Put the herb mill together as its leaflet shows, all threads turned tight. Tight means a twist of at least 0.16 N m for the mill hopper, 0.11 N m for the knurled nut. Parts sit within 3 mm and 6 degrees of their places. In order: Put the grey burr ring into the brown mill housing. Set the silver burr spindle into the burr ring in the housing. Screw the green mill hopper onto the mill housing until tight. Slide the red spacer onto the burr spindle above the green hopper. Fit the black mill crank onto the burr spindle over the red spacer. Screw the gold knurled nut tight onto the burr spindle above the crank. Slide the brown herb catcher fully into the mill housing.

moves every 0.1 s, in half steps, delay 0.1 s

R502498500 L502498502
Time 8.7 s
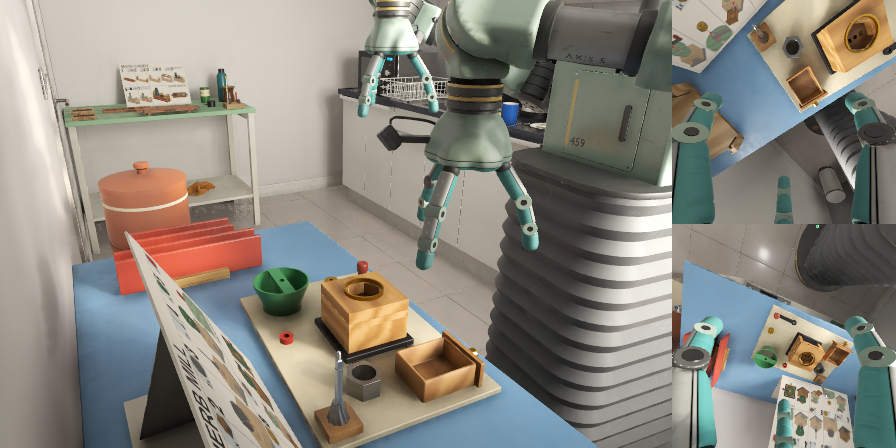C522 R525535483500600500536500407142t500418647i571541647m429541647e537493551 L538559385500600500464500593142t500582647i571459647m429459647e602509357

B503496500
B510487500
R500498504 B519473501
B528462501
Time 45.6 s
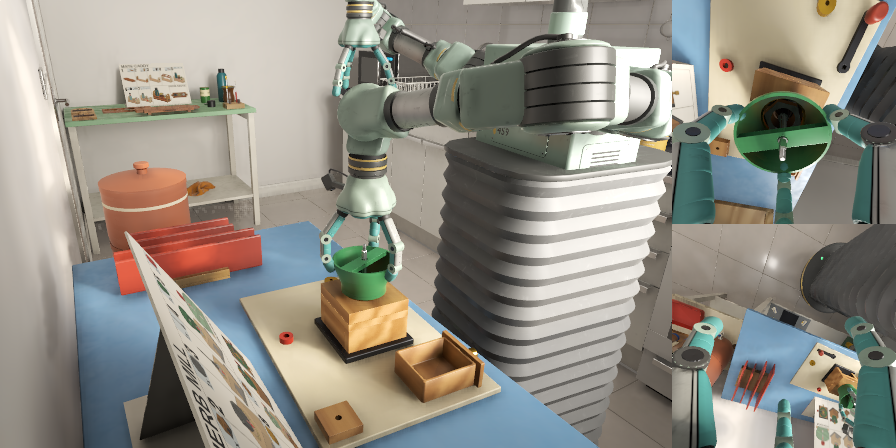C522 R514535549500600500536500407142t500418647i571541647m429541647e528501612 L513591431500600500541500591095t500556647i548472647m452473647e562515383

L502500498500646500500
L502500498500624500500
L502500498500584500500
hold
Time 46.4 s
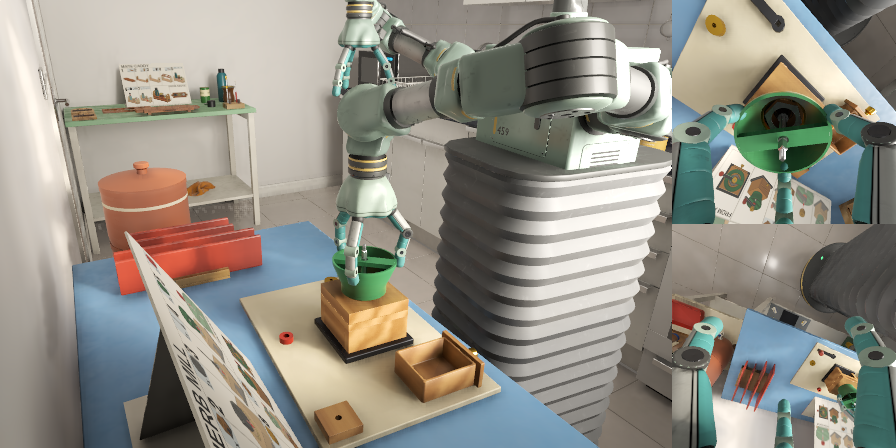C522 R514535549500600500536500407142t500418647i571541647m429541647e528501612 L513591430500600500599500514095t500557647i548473647m452473647e562511384

L502502500t500491500i486508499m514507499
Lt500501500i500500501m500500501
Lt500501500i501499500m499499500
Lt500502500i502499500m498499500
Lt500503500i503498500m497498500
Lt500506500i505497500m494497500
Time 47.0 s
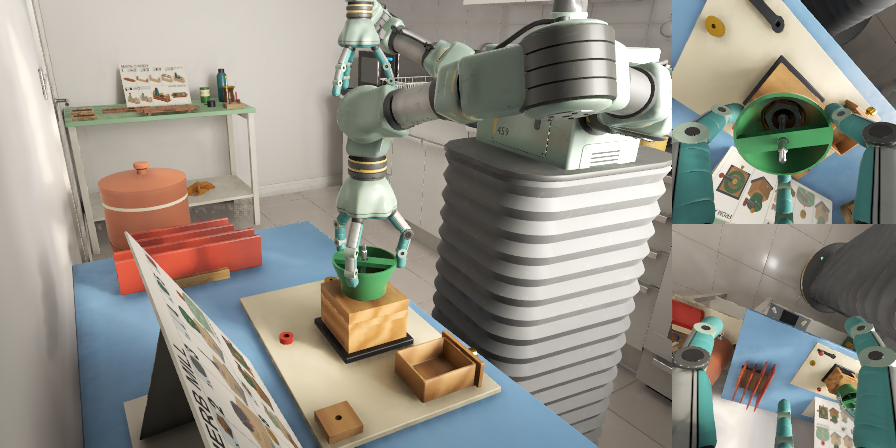C522 R514535549500600500536500407142t500418647i571541647m429541647e528501612 L513592431500600501599500513100t500559647i550471647m451472647e562512384

Lm495497500
Lt500503500
hold
hold
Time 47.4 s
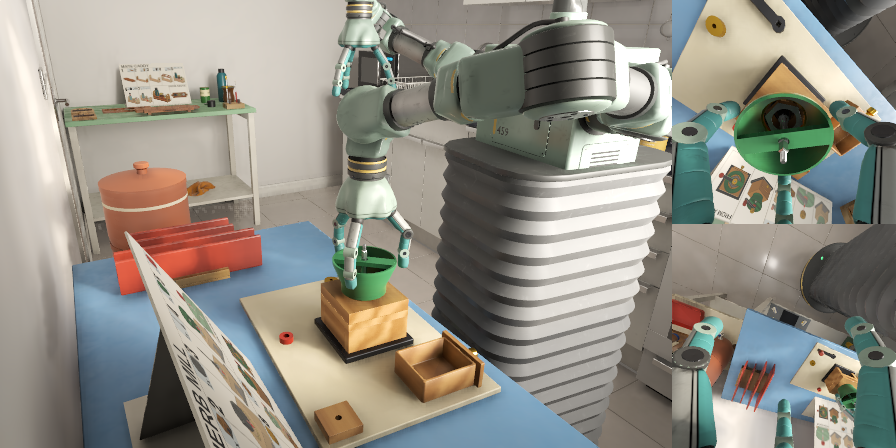C522 R514535549500600500536500407142t500418647i571541647m429541647e528501612 L513591431500600501599500514111t500564647i555469647m445469647e562512384

L504498498500480500500
L504496498500448500500
L504496498500408500500
L502496500500374500500
L502498500500354500500
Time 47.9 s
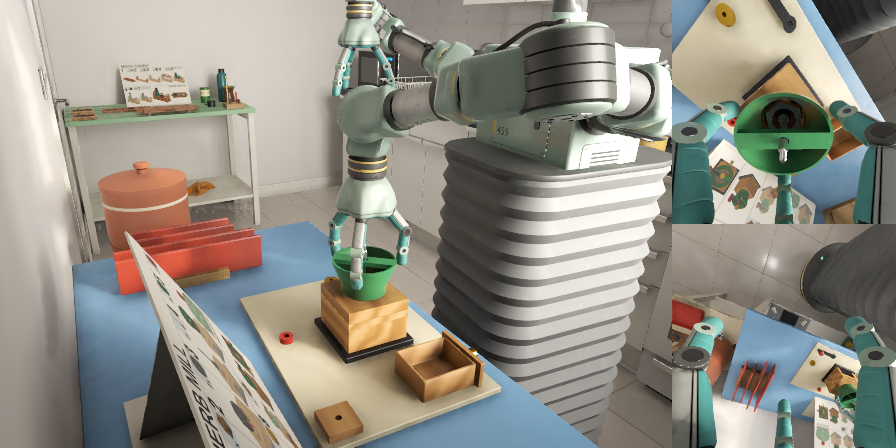C522 R513535549500600500536500407142t500418647i571541647m429541647e528501612 L513591431500600501594500534111t500564647i555469647m445469647e562512384

L502498500500344500500
L504498498500340500500
L502496498500338500500
L504498498500338500500e501538492
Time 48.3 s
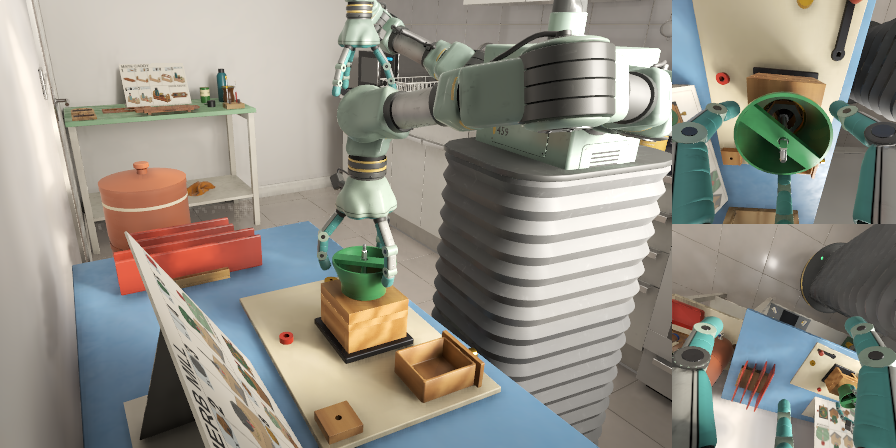C522 R513535549500600500536500407142t500418647i571541647m429541647e528501612 L512591431500600500540500592111t500564647i555469647m445469647e563516383

L502498498500338500500
L502498498502338500500
L502496500500338500500
L502496500500338500500
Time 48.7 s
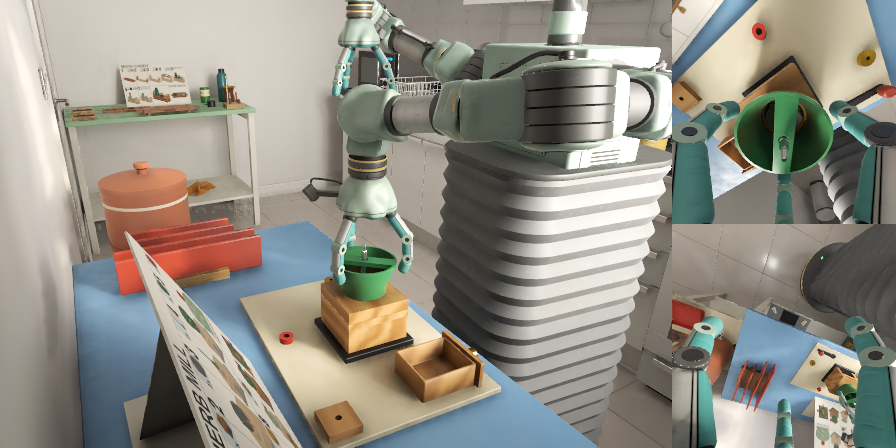C522 R514535549500600500536500407142t500418647i571541647m429541647e528501612 L513591430500600500455500589111t500564647i555469647m445469647e563521382

L504496500500338500500
L504498498500338500500
L504498498500336500500
L502498498500336500500
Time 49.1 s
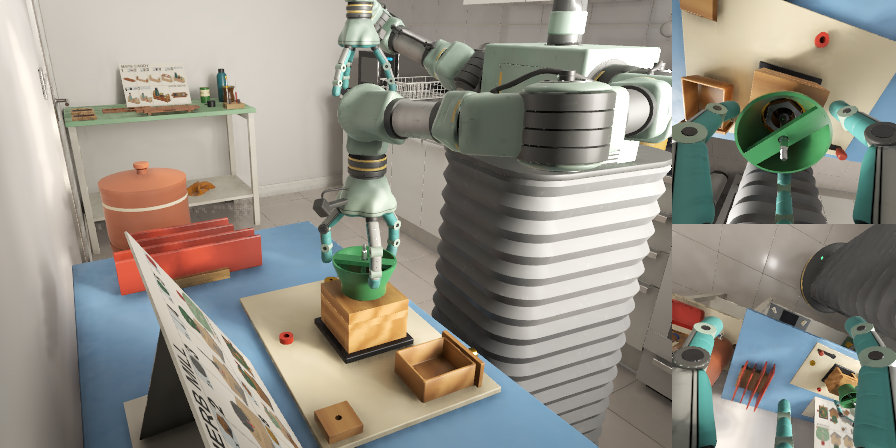C522 R513535549500600500536500407142t500418647i571541647m429541647e528501612 L512591431500600500403500522111t500564647i555469647m445469647e563526381

L502498500500338500500
L502496500500338500500
L502498500502338500500
L502496498502338500500
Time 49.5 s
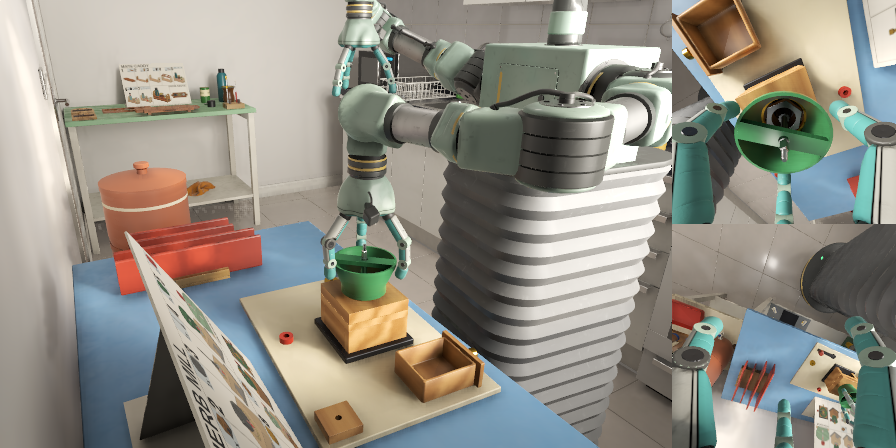C522 R514535549500600500536500407142t500418647i571541647m429541647e528501612 L512591431500600500421500439111t500564647i555469647m445469647e563531381

L502498498500338500500
L502498498500338500500
L502498500500338500500
L502498500500346500500
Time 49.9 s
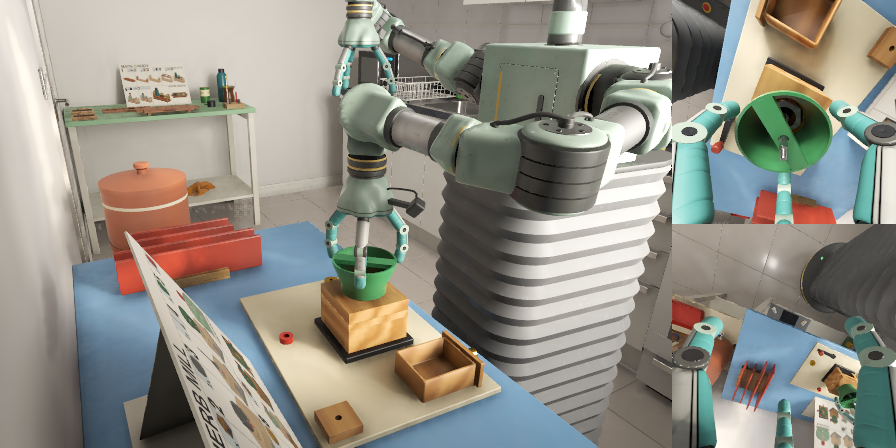C522 R514535549500600500536500407142t500418647i571541647m429541647e528501612 L512591431500600500497500400111t500564647i555469647m445469647e563537382

L504498500500362500500
L504498500500394500500
L502496498500436500500
hold
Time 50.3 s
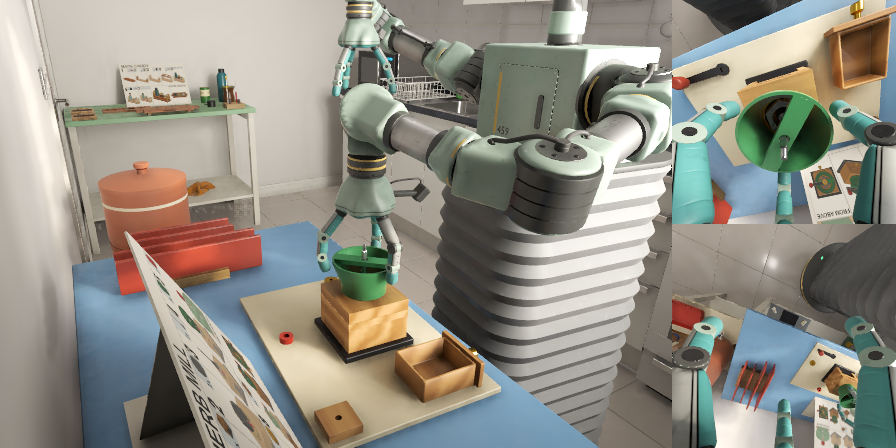C522 R513535549500600500536500407142t500418647i571541647m429541647e528501612 L512591431500600500568500426111t500564647i555469647m445469647e563543383

L502496498
hold
hold
Lt500494500i498501500m503501500
Lt500488500i491505500m509505500
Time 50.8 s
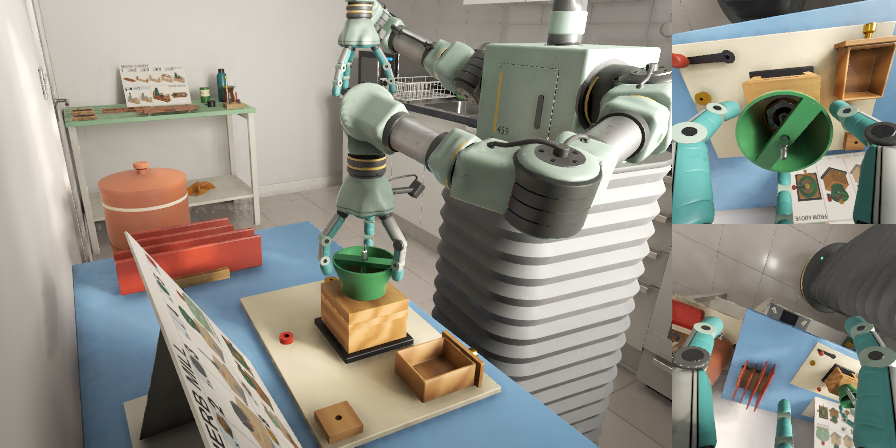C522 R514535549500600500536500407142t500418647i571541647m429541647e528501612 L512591431500600500577500436111t500564647i555469647m445469647e563544383

hold
Lt500497500i495503500m505503500
Lt500490500i487508500m513507500
Lt500480498i476514497m524514497
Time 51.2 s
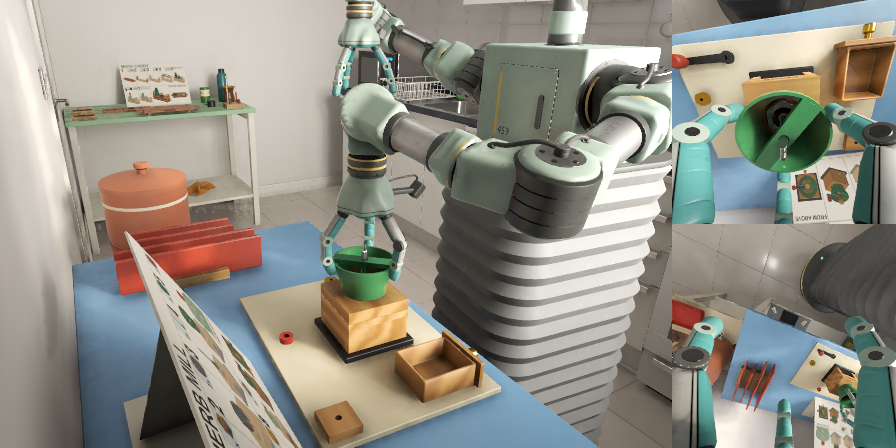C522 R514535549500600500536500407142t500418647i571541647m429541647e528501612 L512591430500600500577500436098t500558647i549472647m452472647e563544383

L502498500500506500500t500477498i473516496m526515496
L502498500502534500500
L502496500500570500500
L502496500500610502500t500479498
L502496500500638502500i475517496m525515496
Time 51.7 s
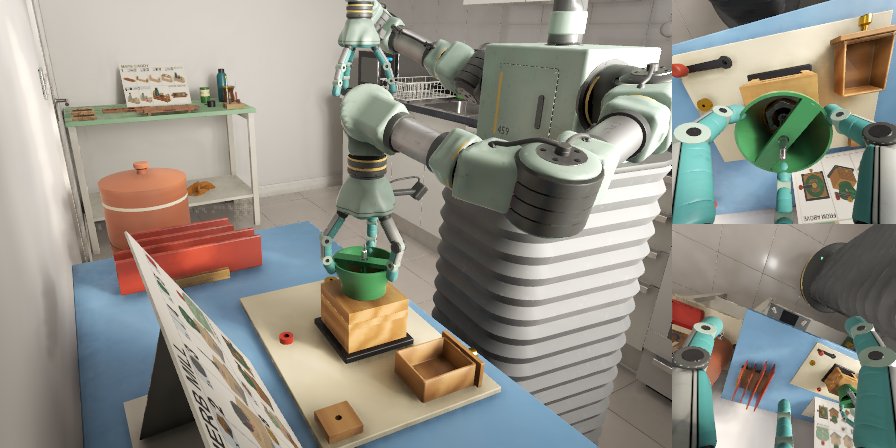C522 R514535548500600500536500407142t500418647i571541647m429541647e528501612 L512591430500600500567500426095t500557647i548472647m453473647e563543383

L502498500500654500500e498466496
L502498500500660500500
L502496500500662500500
L502496500500662500500
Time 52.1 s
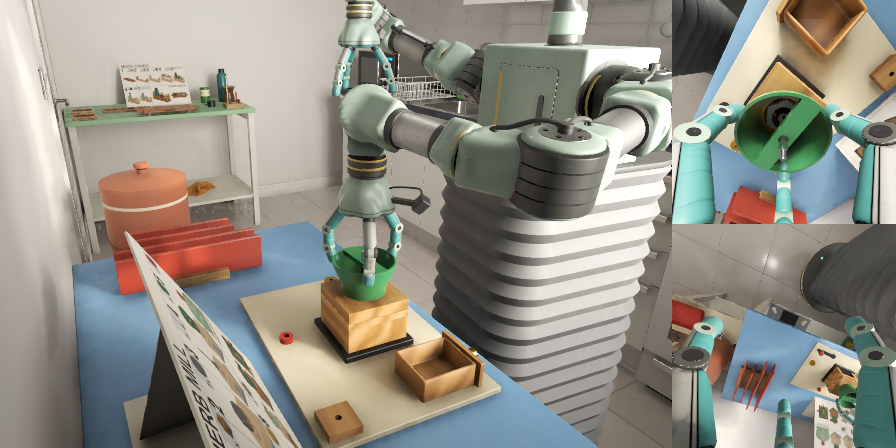C522 R514535548500600500536500407142t500418647i571541647m429541647e528501612 L512591430500600500496500400095t500556647i548472647m453473647e563537382

L502496500500662502500
L502496500500662502500
L504496500500662502500
L504496500500662500500
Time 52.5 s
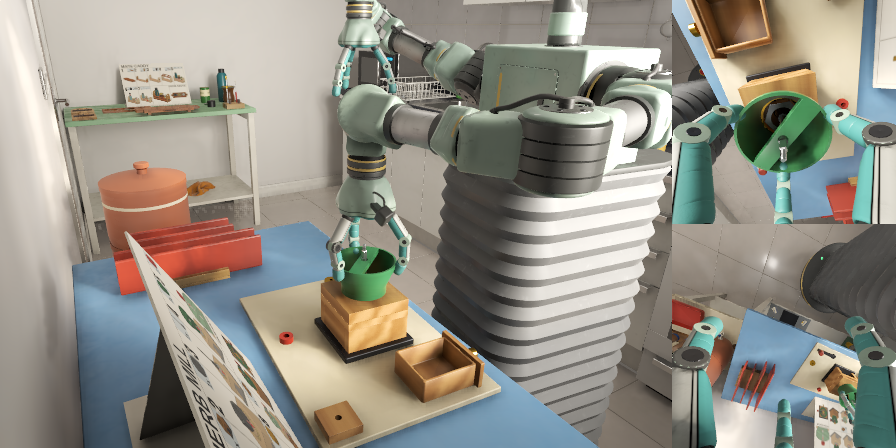C522 R514535549500600500536500407142t500418647i571541647m429541647e528501612 L512591431500600500421500439095t500556647i548472647m453472647e563531381

L504498500500662500500
L502496500500662500500
L504496500500662502500
L504496500500662502500
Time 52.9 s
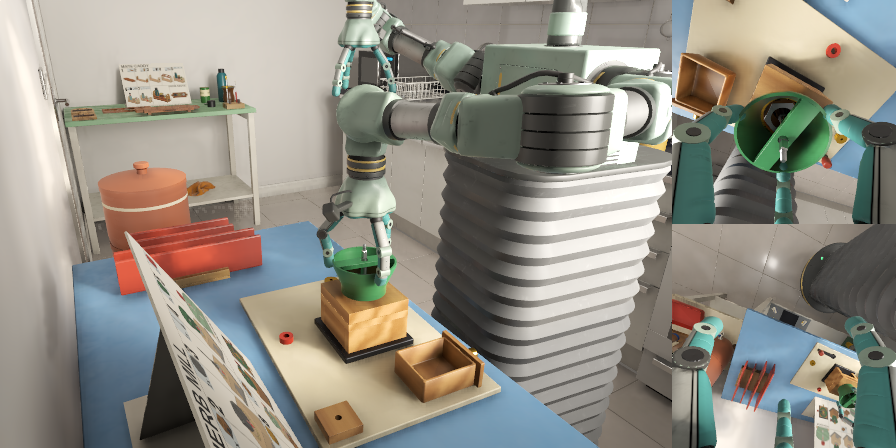C522 R513535549500600500536500407142t500418647i571541647m429541647e528501612 L512591431500600500403500523095t500556646i548472647m453472647e563525382

L502496498500662502500i475518496m524516496
L502496498500662500500
L502496498500662500500
L502496498500662500500
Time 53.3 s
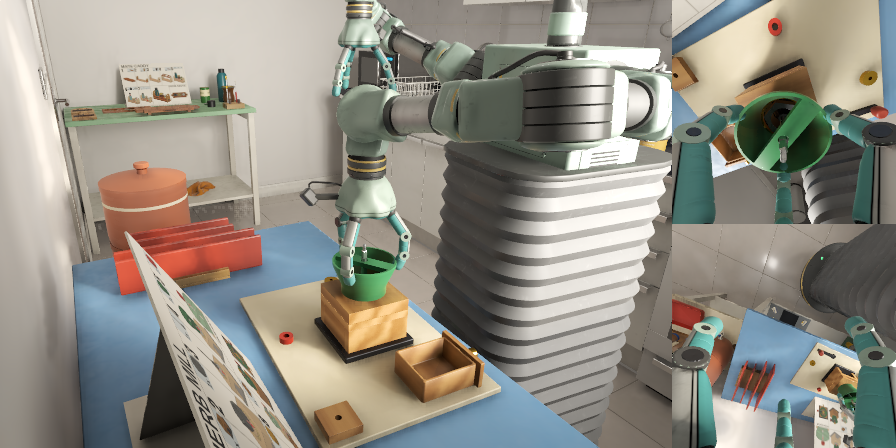C522 R514535549500600500536500407142t500418647i571541647m429541647e528501612 L512591431500600500455500589095t500556646i548472647m453472647e562520382

L502498498502662502500
L502498498502664500500
L502496498500664500500i476519496m524516496
L502496498500660500500
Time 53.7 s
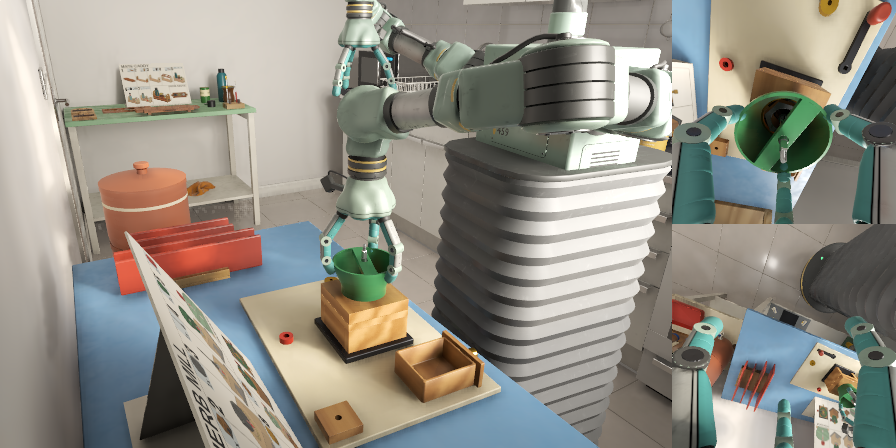C522 R514535549500600500536500407142t500418647i571541647m429541647e528501612 L513591431500600500540500591095t500556646i548472647m453473647e562515383

L500496500500646502500
L502496500502624500500
L502496500500586500500
hold
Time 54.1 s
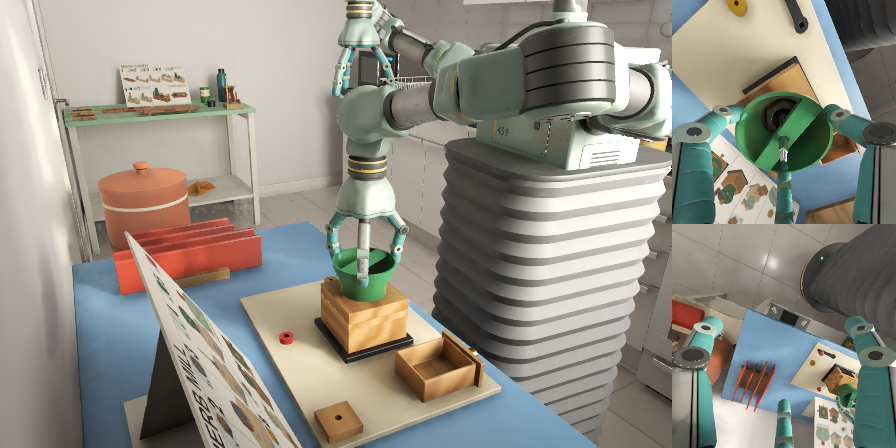C522 R514535549500600500536500407142t500418647i571541647m429541647e528501612 L513591430500600500594500533095t500557646i548472647m453473647e562512384

hold
L502496500
hold
hold
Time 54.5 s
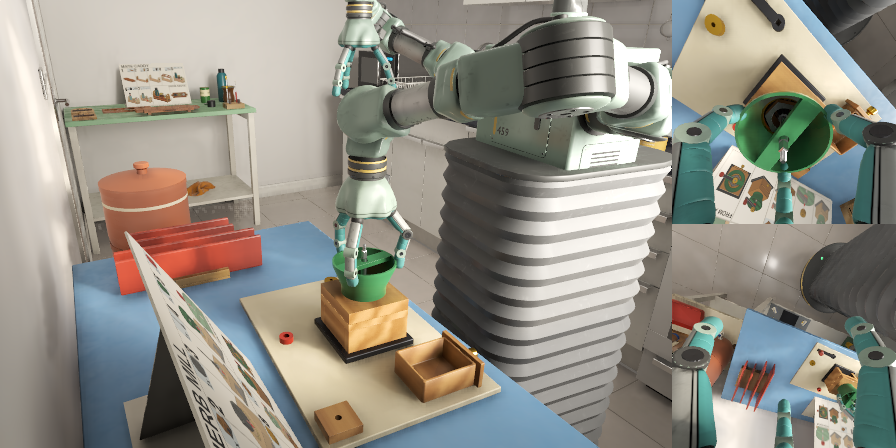C522 R514535549500600500536500407142t500418647i571541647m429541647e528501612 L512591430500600500599500513097t500558646i548472647m452473647e562511385

Lt500489500i488510499m512508499
Lt500499500i500500501m500500501
L502498500t500501500i501499500m499499500
Lt500502500i502499500m498499500
Lt500503500i503498500m497498500
Lt500505500i506497500m494496500
Lt500505500i505497499
Lt500503500m496498499
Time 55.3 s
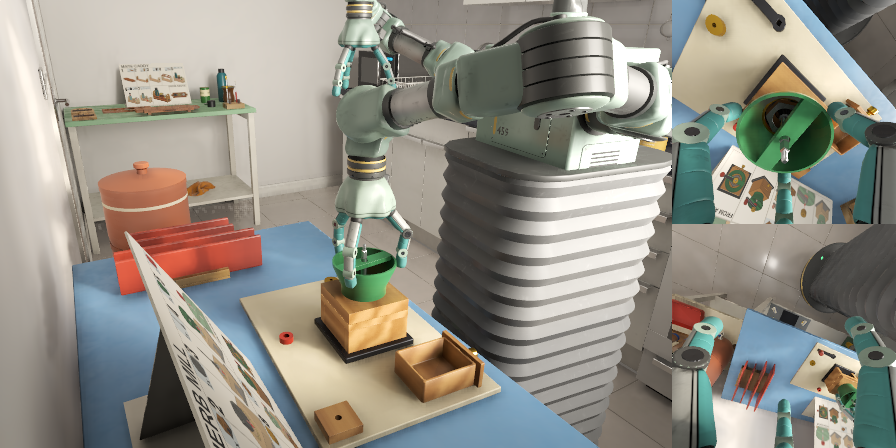C522 R514535549500600500536500407142t500418647i571541647m429541647e528501612 L512591431500600500599500513108t500563646i553469648m447470648e562511385

Lt500501500m499499499
Lt500499500
L504498498500482500500
L504496498502448500500
L502496498502406500500
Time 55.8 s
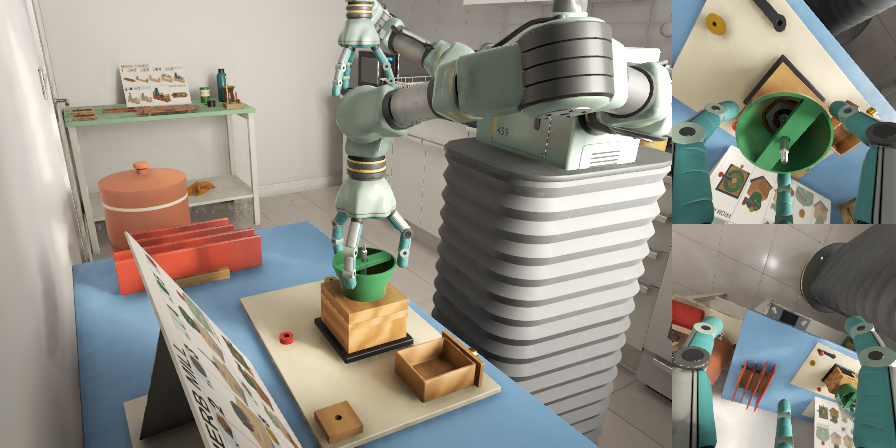C522 R514535549500600500536500407142t500418647i571541647m429541647e528501612 L512592431500600500599500517112t500564646i555468647m445468647e562511385

L502496500502372500500
L502498500500352500500e499530494
L504498498500340500500
L502498498500336500500
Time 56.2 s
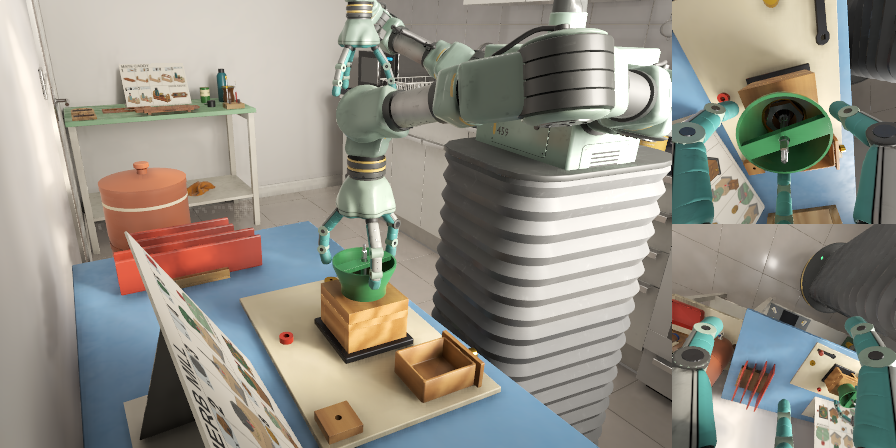C522 R514535549500600500536500407142t500418647i571541647m429541647e528501612 L512591431500600501567500574112t500564646i555468647m445468647e562514384

L502496498500336500500
L504498500500344500500
L504498500500360500500
L504498500500392500500
